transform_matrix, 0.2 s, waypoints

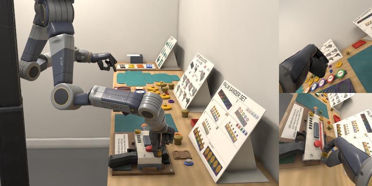R 393 -422 65, 0 -1 -100, 67 74 0, 15, tips 16 32 124, 23 61 125, 6 63 124, -10 42 56, -22 42 51. L 407 276 221, 63 -16 -76, -74 20 -65, 0, tips 21 -44 80, 17 -48 124, 6 -44 74, -10 -40 66, -22 -39 59. Base. Camera -37 -1517 614, 30 91 -27, 95 -31 1
right matrix: -0.744 0.668 0.000 0.393 0.668 0.744 -0.005 -0.422 -0.003 -0.004 -1.000 0.065; gripper: 0.015; thumb: 0.016 0.032 0.124; index: 0.023 0.061 0.125; middle: 0.006 0.063 0.124; ring: -0.010 0.042 0.056; little: -0.022 0.042 0.051
left matrix: -0.259 -0.736 0.625 0.407 -0.966 0.201 -0.163 0.276 -0.006 -0.646 -0.763 0.221; gripper: 0.000; thumb: 0.021 -0.044 0.080; index: 0.017 -0.048 0.124; middle: 0.006 -0.044 0.074; ring: -0.010 -0.040 0.066; little: -0.022 -0.039 0.059
base: 0.000 0.000 0.000

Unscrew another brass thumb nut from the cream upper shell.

right matrix: -0.933 0.361 -0.004 0.396 0.361 0.933 -0.001 -0.422 0.004 -0.003 -1.000 0.066; gripper: 0.020; thumb: 0.016 0.029 0.124; index: 0.022 0.064 0.125; middle: 0.005 0.066 0.125; ring: -0.010 0.041 0.056; little: -0.022 0.041 0.051
left matrix: -0.259 -0.742 0.618 0.409 -0.966 0.199 -0.165 0.275 0.000 -0.640 -0.769 0.220; thumb: 0.021 -0.044 0.081; index: 0.017 -0.048 0.125; middle: 0.006 -0.044 0.075; little: -0.022 -0.039 0.060
